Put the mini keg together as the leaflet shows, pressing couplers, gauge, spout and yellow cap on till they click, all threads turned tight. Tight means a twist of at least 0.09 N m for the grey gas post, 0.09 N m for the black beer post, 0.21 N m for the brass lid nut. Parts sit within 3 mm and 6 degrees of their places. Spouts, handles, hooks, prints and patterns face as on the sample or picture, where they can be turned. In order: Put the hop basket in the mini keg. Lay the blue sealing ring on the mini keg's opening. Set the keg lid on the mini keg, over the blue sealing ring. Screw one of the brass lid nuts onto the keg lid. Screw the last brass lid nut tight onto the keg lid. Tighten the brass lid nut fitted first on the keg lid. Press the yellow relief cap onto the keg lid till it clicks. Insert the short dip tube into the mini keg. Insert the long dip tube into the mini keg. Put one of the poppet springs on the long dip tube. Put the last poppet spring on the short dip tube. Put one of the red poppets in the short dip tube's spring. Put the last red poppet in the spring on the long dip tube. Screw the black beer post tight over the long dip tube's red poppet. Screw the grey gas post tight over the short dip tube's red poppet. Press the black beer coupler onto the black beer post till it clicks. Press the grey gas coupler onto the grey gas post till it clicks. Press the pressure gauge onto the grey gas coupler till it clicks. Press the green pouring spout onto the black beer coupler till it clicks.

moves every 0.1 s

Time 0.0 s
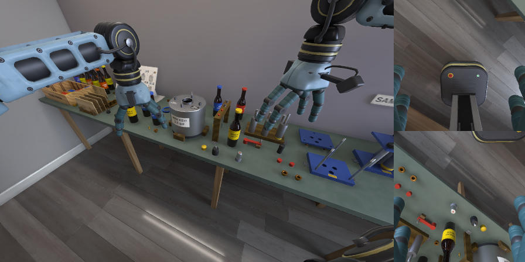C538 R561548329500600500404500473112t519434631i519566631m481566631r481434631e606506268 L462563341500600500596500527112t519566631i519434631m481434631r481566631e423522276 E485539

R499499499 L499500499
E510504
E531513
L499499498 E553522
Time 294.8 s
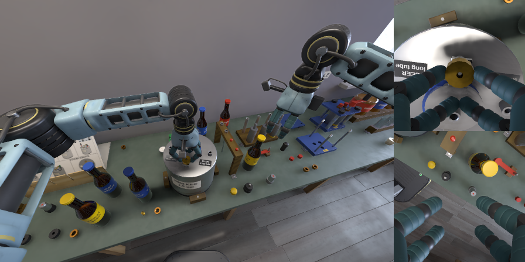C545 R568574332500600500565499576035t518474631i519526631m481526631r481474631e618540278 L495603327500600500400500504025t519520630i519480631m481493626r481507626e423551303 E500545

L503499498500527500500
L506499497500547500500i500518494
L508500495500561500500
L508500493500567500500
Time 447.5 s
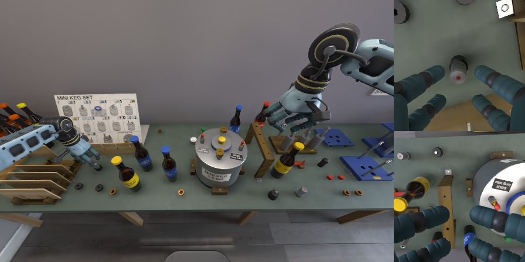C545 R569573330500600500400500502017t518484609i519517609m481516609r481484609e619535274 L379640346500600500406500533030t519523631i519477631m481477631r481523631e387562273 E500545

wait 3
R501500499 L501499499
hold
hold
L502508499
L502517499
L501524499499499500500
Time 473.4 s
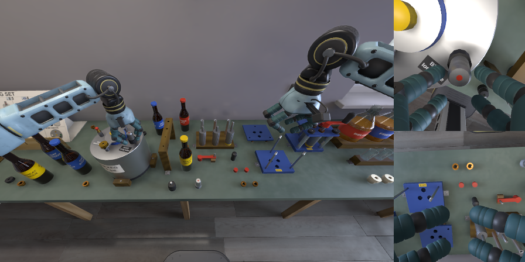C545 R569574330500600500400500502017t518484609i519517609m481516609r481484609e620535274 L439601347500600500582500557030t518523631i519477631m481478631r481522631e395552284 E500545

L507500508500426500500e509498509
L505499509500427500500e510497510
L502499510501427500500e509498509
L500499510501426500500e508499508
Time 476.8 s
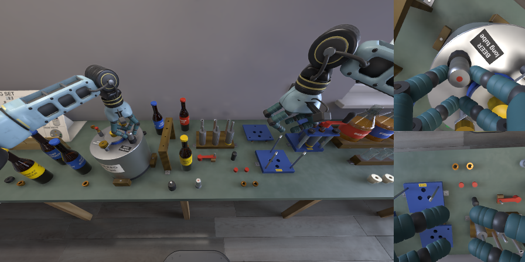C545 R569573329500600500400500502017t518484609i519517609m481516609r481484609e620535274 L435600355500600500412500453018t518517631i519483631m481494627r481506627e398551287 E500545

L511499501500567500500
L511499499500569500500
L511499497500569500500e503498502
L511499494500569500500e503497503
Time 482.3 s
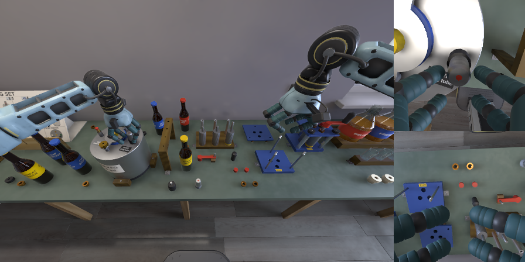C545 R569574330500600500400500502017t518484609i519517609m481516609r481484609e620535274 L438601346500600500597500523030t519523631i519477631m481478631r481522631e394552283 E500545

L511499503501428500500
L509500506500428500500
L507500507500427500500e509499509
L506500509500428500500e510497510
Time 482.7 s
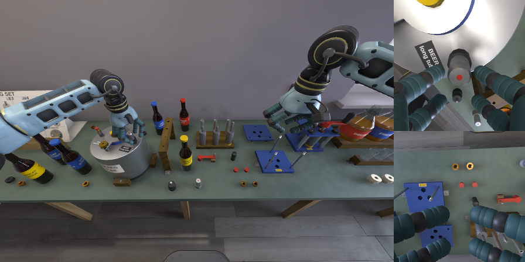C545 R569574330500600500400500502017t518484609i519517609m481516609r481484609e619535274 L441601348500600500547500588030t519523631i519477631m481478631r481522631e396552286 E500545

L503499509500428500500e509497509
L501499510501428500500e508499508
L498499510501428500500e506499505
L496499509501428500500
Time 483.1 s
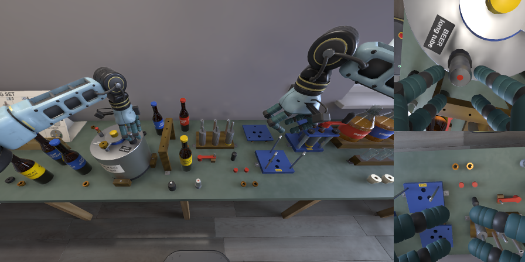C545 R569574329500600500400500502017t518484609i519517609m481516609r481484609e619535274 L441601352500600500475500597030t519523631i519477631m481478631r481522631e398551288 E500545

L494499508500428500500
L492499507500428500500
L491500505500428500500
L492500503500439500500
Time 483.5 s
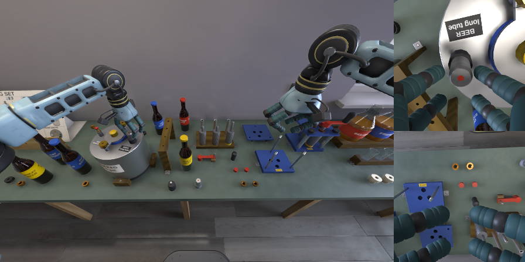C545 R569573329500600500400500502017t518484609i519517609m481516609r481484609e619535274 L438600355500600500407500536030t519523631i519477631m481478631r481522631e399551289 E500545

L494499501500460500500
L497499500500480500500
hold
hold
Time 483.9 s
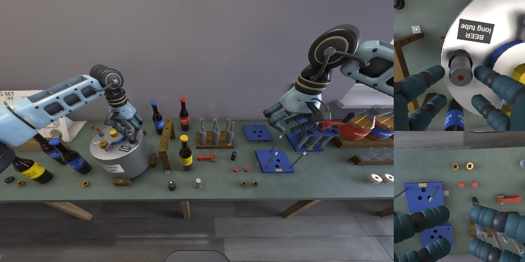C545 R569573329500600500400500502017t518484609i519517609m481516609r481484609e619535274 L437600355500600500401500511030t519523631i519477631m481478631r481522631e399551289 E500545

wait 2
L499500498
Lt500494500i500506500m500506500r500495500
Lt500489500i500511500
L499499499t500495500m500506500r500495500
Lt500501500i500502500m500506500r500495500
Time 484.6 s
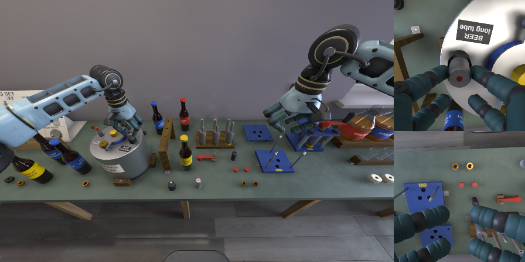C545 R569573329500600500400500502017t518484609i519517609m481516609r481484609e620535274 L437600355500600500401500511020t518518632i519482632m481483631r481518631e399551289 E500545

L500500499i500500499r500495500
Lt500495499i500506498m500504499r500497499
Lt500489496i500514495m500509495r500491496
Lt500485495i500520492m500515492r500485493
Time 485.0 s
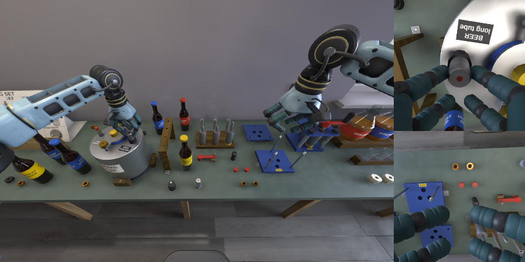C545 R569573329500600500400500502017t518484609i519517609m481516609r481484609e619535274 L437601355500600500401500511019t518517631i519483631m481489630r481512630e399551289 E500545

Lt500485494i500522491m500515492r500485493
L501499499500503500500m500510495r500490495
L502499499500508500500
L504499498501523500500
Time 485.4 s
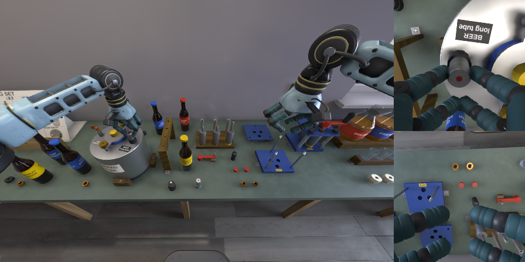C545 R569573329500600500400500502017t518484609i519517609m481516609r481484609e619535274 L437601355500600500401500514017t519516631i519483631m481495627r481506628e399551289 E500545

L506499497501539500500
L507499495500550500500
L507499494500554500500
L507499492500556500500e500497500
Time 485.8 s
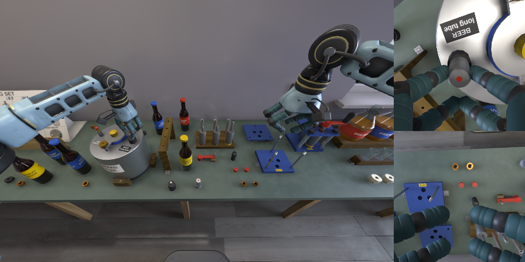C545 R569573329500600500400500502017t518484609i519517609m481516609r481484609e619535274 L439601354500600500421500561017t519517631i519483631m481495627r481506628e399551289 E500545

L506499492500553500500
L504499493500538500500
hold
hold
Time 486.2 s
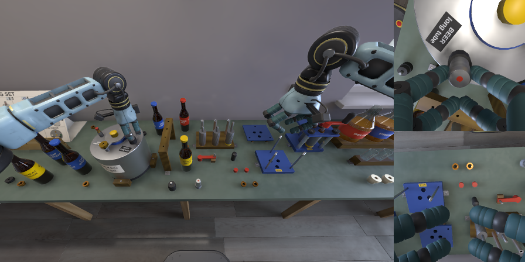C545 R569574329500600500400500502017t518484609i519517609m481516609r481484609e620535273 L441601352500600500458500591017t519517631i519484631m481495627r481506628e399551288 E500545

hold
hold
L501499495500521500500t500485494i500523490m500510495r500490495
L502499492500543500500t500484493i500524489m500511494r500489494
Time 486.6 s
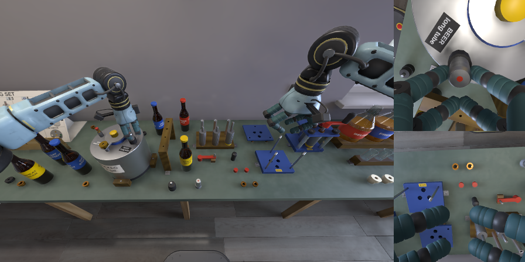C545 R569574329500600500400500502017t518484609i519517609m481516609r481484609e620535273 L441601352500600500465500594017t519517631i519484631m481495627r481506627e399551288 E500545

L501499489500559500500
L500499488500561500500
L499499491500544500500
L500499494500524500500
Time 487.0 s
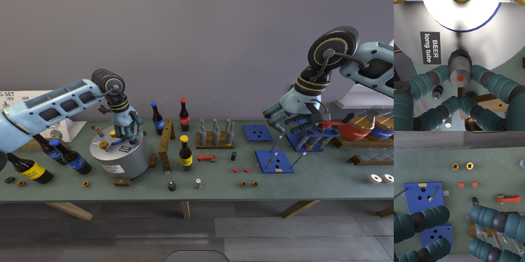C545 R569574329500600500400500502017t518484609i519517609m481516609r481484609e620535273 L441601349500600500529500596017t519517631i519484631m481495627r481506627e397552286 E500545

L500499497
hold
hold
hold
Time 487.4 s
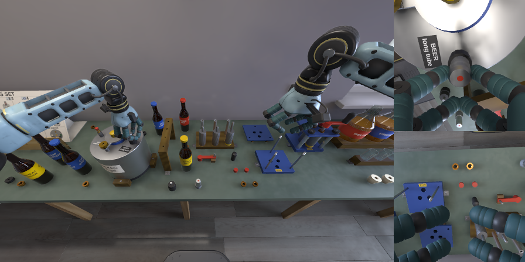C545 R569574329500600500400500502017t518484609i519517609m481516609r481484609e620535273 L441601349500600500536500593017t520517631i519484631m481495627r481506627e397552286 E500545

L500499497500509500500t499479491i501530484m500517490r500483490
L499499496500518500500t499478490i501531483m500519489r500481489
L499499496500517500500i501532483
Li501532483
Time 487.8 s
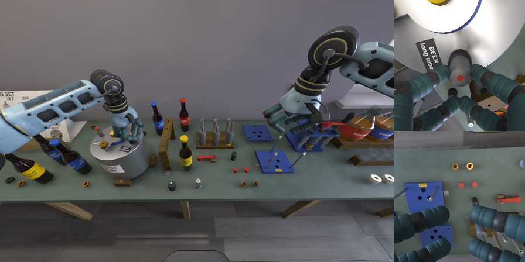C545 R569574329500600500400500502017t518484609i519517609m481516609r481484609e620535274 L441601348500600500550500587017t520517631i519484631m481496627r481506627e396552286 E500545

hold
Li501532482
Li501532482
Li501532482
L500499499500496500500i502532482
L501499500500488500500i502532482
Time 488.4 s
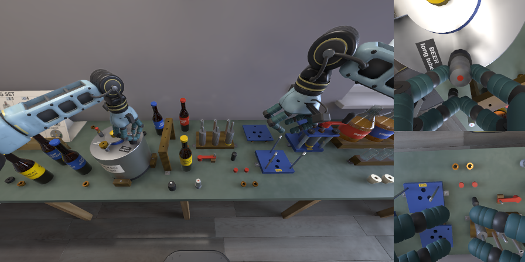C545 R569574329500600500400500502017t518484609i519517609m481516609r481484609e620535274 L441601348500600500548500588017t520517631i519484631m481496627r481506627e396552286 E500545

L501499501501481500500t498478490i502532482
L501499502501477500500i502532482
L501499501500479500500i502532482
L501499500i502532482
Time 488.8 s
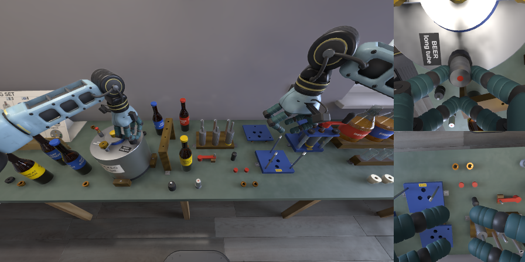C545 R569574329500600500400500502017t518484609i519517609m481516609r481484609e620535273 L441601349500600500528500596017t518517631i519484631m481496627r481506627e397552286 E500545

Li502532482
Li502532482
Li502532482
Li502532482
L500499498500499500500i502532482
L501499499500495500500i502532482
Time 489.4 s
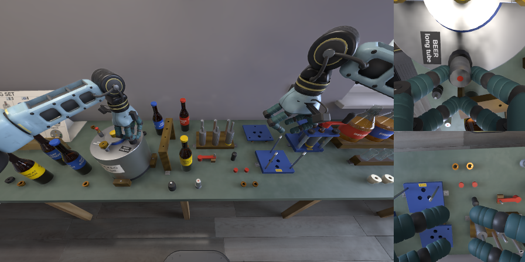C545 R569574329500600500400500502017t518484609i519517609m481516609r481484609e620535273 L441601349500600500523500597017t518517631i519484631m481496627r481506627e397552286 E500545

L501499500500491500500i502532482
L501499500500492501500i502532482
Li502532482
Li502532482
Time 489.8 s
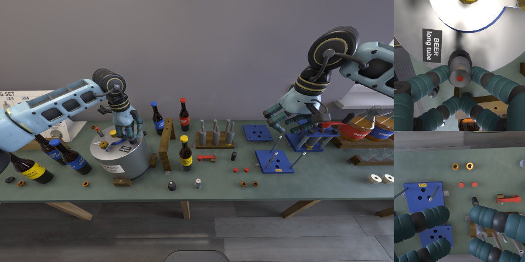C545 R569574329500600500400500502017t518484609i519517609m481516609r481484609e620535274 L441601350500600500515500599017t518517631i519484631m481496627r481506627e398552287 E500545

L500499498501499500500i502532482
Li502532482
Li502532482
Li502532482
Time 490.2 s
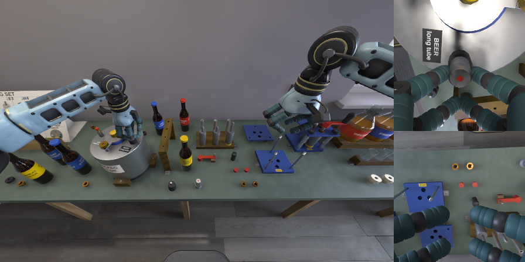C545 R569574329500600500400500502017t518484609i519517609m481516609r481484609e620535273 L441601350500600500515500599017t518517631i519484631m481496627r481506627e397552286 E500545

L500499498500503500500i501532482
L500499497500510500500i501532482
L500499496500512500500i501532482
Li501532482
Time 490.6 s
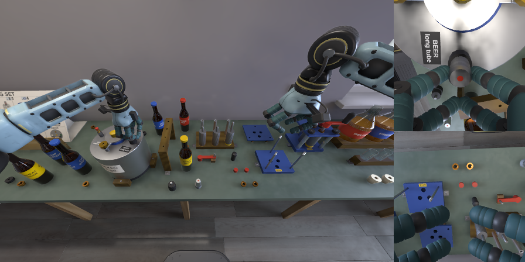C545 R569574329500600500400500502017t518484609i519517609m481516609r481484609e620535273 L441601349500600500523500597016t518517631i519484631m481496627r481506627e397552286 E500545

L500499498500504500500
hold
hold
hold
L500499497500507500500t500477489i501534480m500520487r500479487e501496500
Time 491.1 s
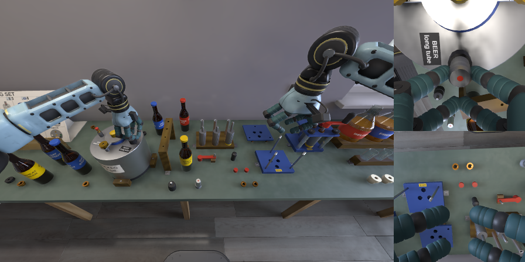C545 R569574329500600500400500502017t518484609i519517609m481516609r481484609e620535274 L441601349500600500526500597016t518517631i519484631m481496627r481506627e397552286 E500545

L500499496500514500500t500476489i501534480m500521487
L499499495500518500500i501534480
L499499495500519500500i501534480
L499499496500514500500
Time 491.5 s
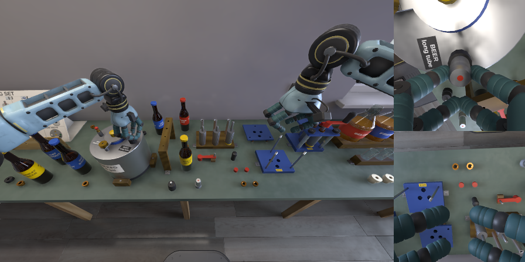C545 R569573329500600500400500502017t518484609i519517609m481516609r481484609e620535273 L441601348500600500543500590016t519517631i519484631m481496627r481506627e396551286 E500545

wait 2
Li501534480
Li501534480
Li502534480
Lt499488495i501519492m500511494r500489494
Lt500499500i500499500m500500499r500500499
Lt500502500i500498500m500498500r500502500
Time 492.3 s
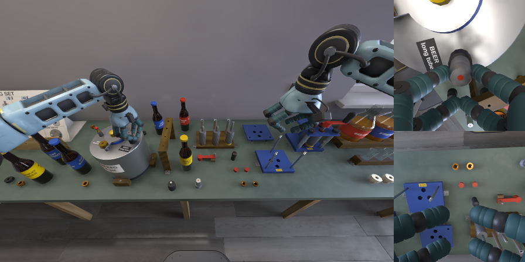C545 R569573329500600500400500502017t518484609i519517609m481516609r481484609e619535274 L441601348500600500548500588019t520518631i519483631m481494627r481507628e396551286 E500545

Lt500504500i500496500m500496500r500504500
Lt499508500i500492500m500488502r500511502
Lt499508500m500485503r500513503
Lt499503500m500487503r500512503
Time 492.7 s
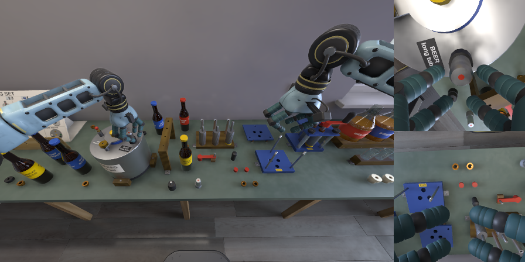C545 R569573329500600500400500502017t518484609i519517609m481516609r481484609e619535274 L441601348500600500549500587035t519526631i519476632m481483629r481518630e396551286 E500545

Lm500491502r500508502
Lr500505501
Lm500497501
Lr500502500
Lm500498500
hold
Lm500499500
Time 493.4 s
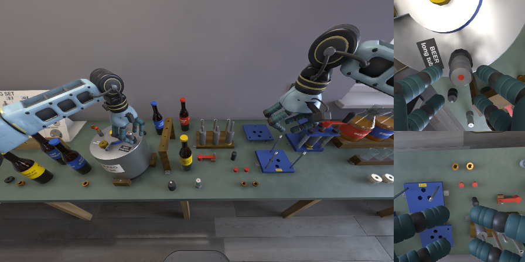C545 R569573330500600500400500502017t518484609i519517609m481516609r481484609e619535274 L441601348500600500549500587035t519526631i519475632m481475631r481525631e396551286 E500545

L500498499
L500487499
L503476498t500499500i500502499m500501500r500499500
L518473492500499500500t500493498i500511497m500510498r500490498
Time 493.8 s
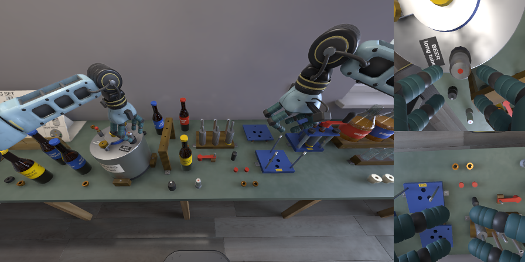C545 R569573329500600500400500502017t518484609i519517609m481516609r481484609e620535274 L441596348500600500549500587033t519525631i519476631m481475631r481524631e396550286 E500545

L536478485500497500500t500499500i500502500m500501500r500499500
L552488480500496500500t500491498i500514496m500513496r500487496
L561497477500495500500t500501501i500497501m500497501r500503501
L565502475500495500500
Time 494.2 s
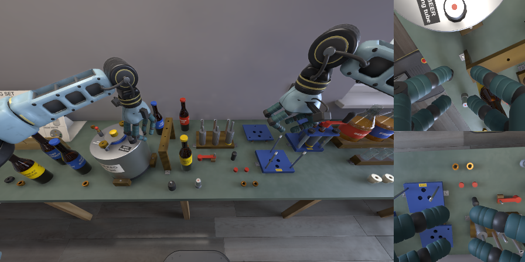C545 R569573330500600500400500502017t518484609i519517609m481516609r481484609e619535274 L458592342499600500544500590021t519520630i519483630m481482630r481518630e401548290 E500545

L566504474500495500500
L566505474500495499500
L566505474500495499500m500499500
L565507474499495499500e540499521
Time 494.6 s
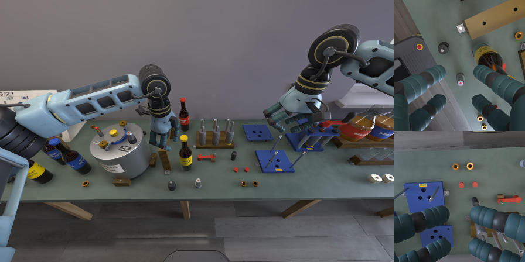C545 R569573329500600500400500502017t518484609i519517609m481516609r481484609e619535274 L481594333499600501539500592029t519522631i519478631m481477631r481523631e412548298 E500545

L563510475499495499500e542499519
L559520477500496499500
L552531479500496499500
L540544484
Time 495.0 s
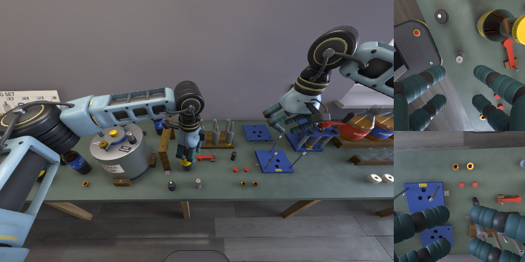C545 R569574330500600500400500502017t518484609i519517609m481516609r481484609e619535274 L501602326499600500534500594029t519522631i519478631m481477631r481523631e426549304 E500545

L526553489500498499500
L514559493
L505562496
L500563498
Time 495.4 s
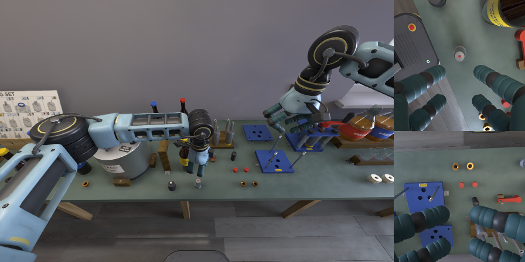C545 R569574329500600500400500502017t518484609i519517609m481516609r481484609e619535274 L506622324499600499533501595029t519522631i519478631m481477631r481523631e433558305 E500545

L498561499
L498552500
L498541500
L498525500
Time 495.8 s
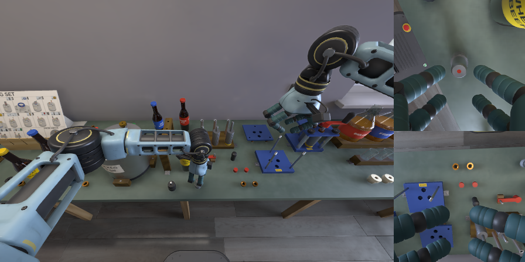C545 R569574329500600500400500502017t518484609i519517609m481516609r481484609e619535274 L506639324500600499533501594029t519522631i519478631m481477631r481523631e434566304 E500545

hold
hold
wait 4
L498499499
hold
